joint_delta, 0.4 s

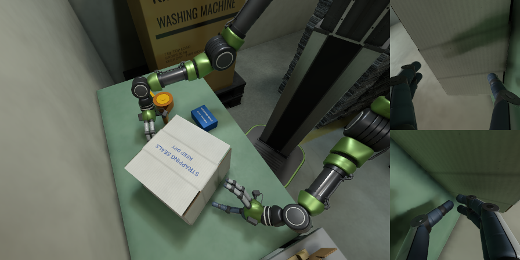R joints 29 31 54 20 -82 -85, 669 -366 886, 51 70 -50, 29 41 87, 5, tips 0 -11 146, 12 11 146, -12 11 147. L joints -2 19 53 67 -51 -116, 644 -4 906, 29 -95 13, 39 0 -92, 126, tips 0 72 146, 12 -71 147, -12 -71 147. Torso joints 690. Base. Camera 793 55 1553, -36 -41 -84, -69 72 -5

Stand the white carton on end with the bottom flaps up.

R500501500500499501499t500500500i500500500m500500500 L485513461516524479500t500499500i500500500m500500500 B500500500
